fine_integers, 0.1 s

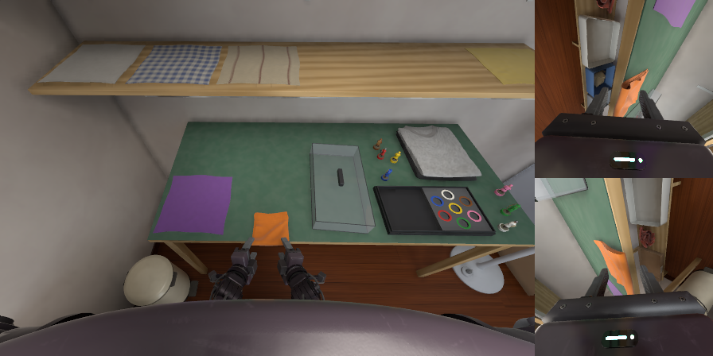R 373 -57 25, 80 24 -55, -58 13 -80, 56. L 374 57 25, 80 -26 -54, 59 13 80, 56. Base. Head 0 54. Camera 124 0 822, 58 0 -81, 0 -100 0
37323,-5745,2550,-15503,15649,-5612,5641,37414,5716,2483,15597,15462,5450,5616,0,0,0,16,9504

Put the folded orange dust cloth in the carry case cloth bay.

38405,-5430,845,-15438,15547,-5711,3441,38435,5444,924,15494,15402,5584,3416,17,-12,2,43,9506
